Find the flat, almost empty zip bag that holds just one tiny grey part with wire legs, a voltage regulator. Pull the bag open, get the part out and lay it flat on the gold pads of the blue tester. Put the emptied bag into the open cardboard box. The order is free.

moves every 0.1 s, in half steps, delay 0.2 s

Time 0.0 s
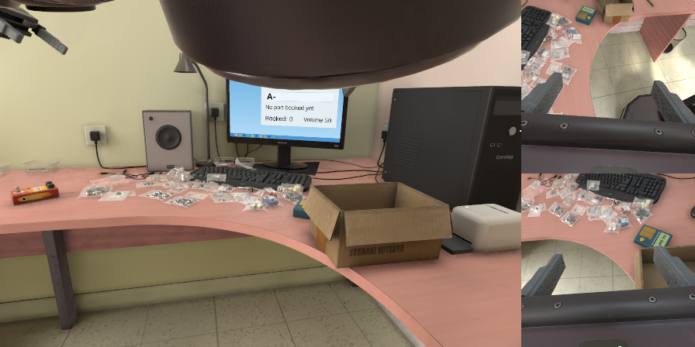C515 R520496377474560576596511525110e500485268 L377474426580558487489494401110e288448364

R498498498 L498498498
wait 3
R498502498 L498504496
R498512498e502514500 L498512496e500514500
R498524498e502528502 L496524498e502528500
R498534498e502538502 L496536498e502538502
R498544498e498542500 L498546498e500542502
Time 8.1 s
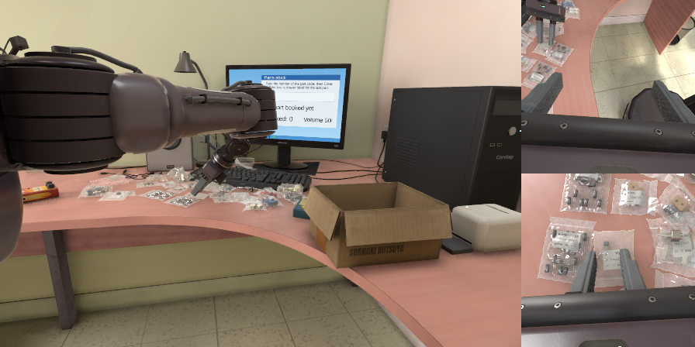C515 R447576470438577516525500597028e494507383 L377512426580558487489494401110e288486364

R500510496
R500506496
R498506496
R498508496
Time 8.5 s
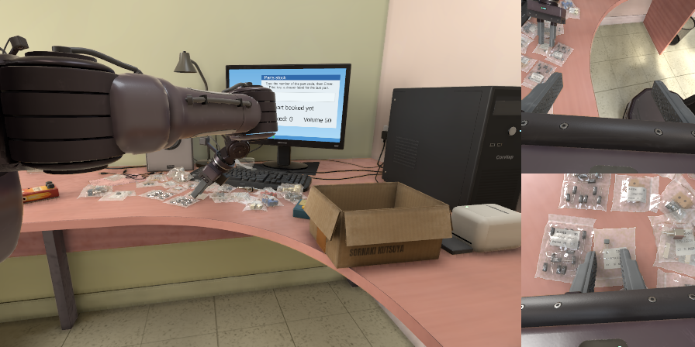C515 R447578470437576516525500597028e494508382 L377512426580558487489494401110e288486364

hold
hold
hold
hold
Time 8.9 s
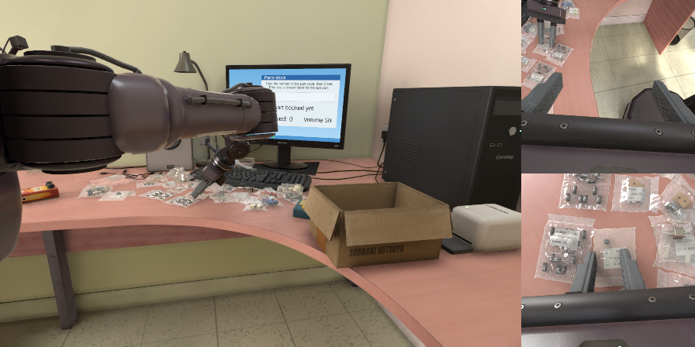C515 R447578470437576517525499597028e494508382 L377512426580558487489494401110e288486364

hold
hold
hold
hold
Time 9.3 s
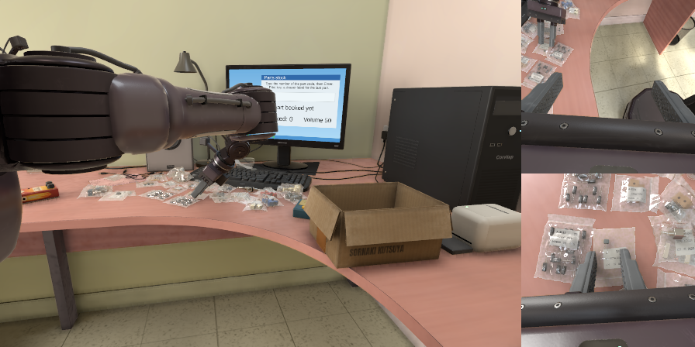C515 R447578470437576517525499597028e494508382 L377512426580558487489494401110e288486364

hold
hold
hold
hold
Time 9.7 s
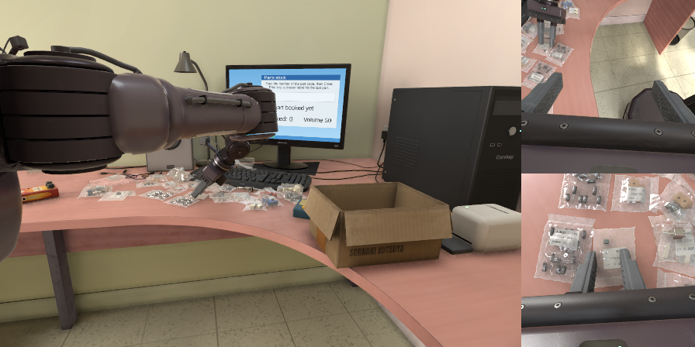C515 R447578470437576517525499597028e494508382 L377512426580558487488494401110e288486364

hold
hold
hold
hold
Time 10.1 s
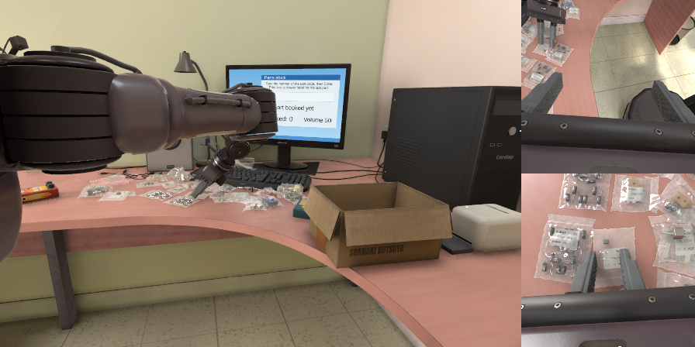C515 R447578470437576517525499597028e494508382 L377512426580558487488494401110e288486364

hold
hold
hold
hold
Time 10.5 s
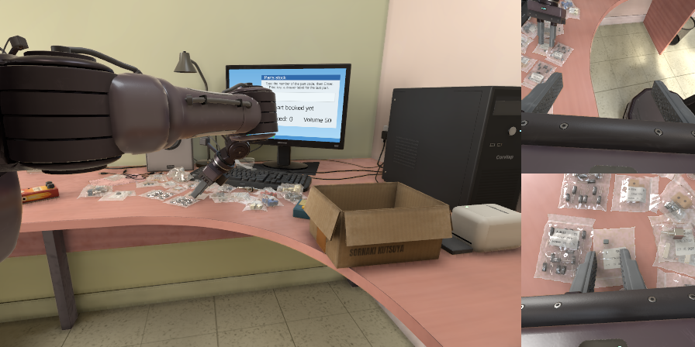C515 R447578470437576517525499597028e494508382 L377512426580558487489494401110e288486364

hold
hold
hold
hold
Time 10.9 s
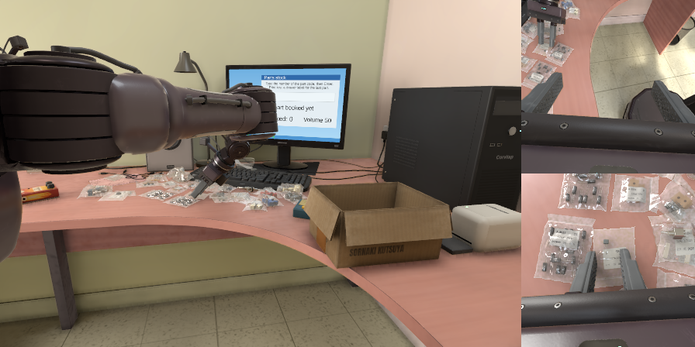C515 R447578470437576517525499597028e494508382 L377512426580558487489494401110e288486364

hold
hold
hold
hold
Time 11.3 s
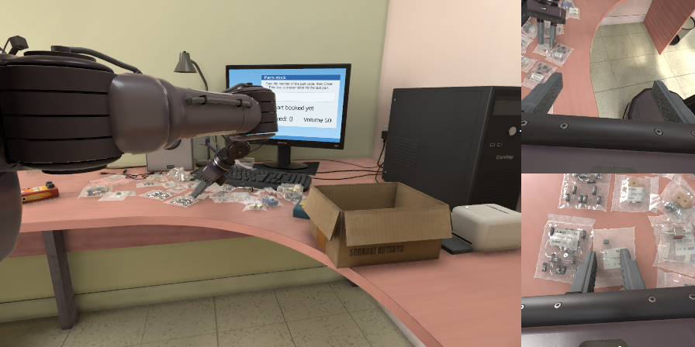C515 R447578470437576517525499597028e494508382 L377512426580558487489494401110e288486364

hold
hold
hold
hold
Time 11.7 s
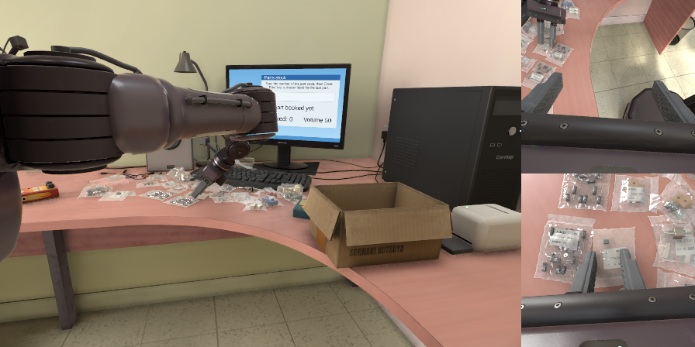C515 R447578470437576517525499597028e494508382 L377512426580558487489494401110e288486364

R498506496
R498500496
R496494498
R486492500
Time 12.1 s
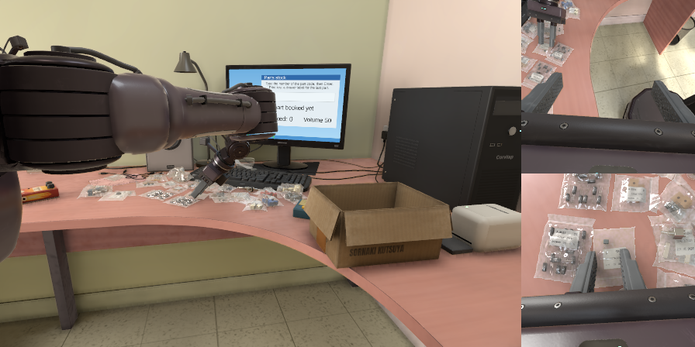C515 R447578470438576516525500597028e494508382 L377512426580558487489494401110e288486364

R478494502
R482498500
R490500499
hold
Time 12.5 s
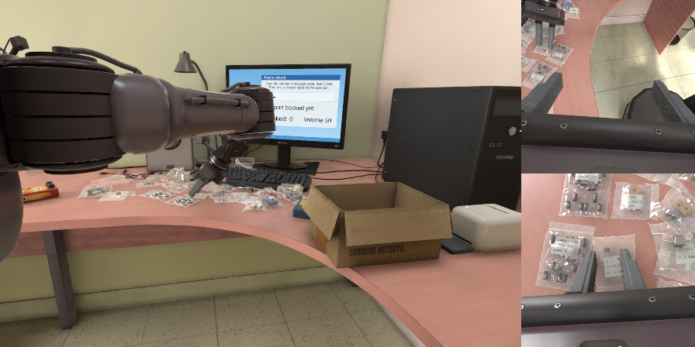C515 R444577471438577516525500597028e492508383 L377512426580558487489494401110e288486364

R496498498
hold
hold
hold
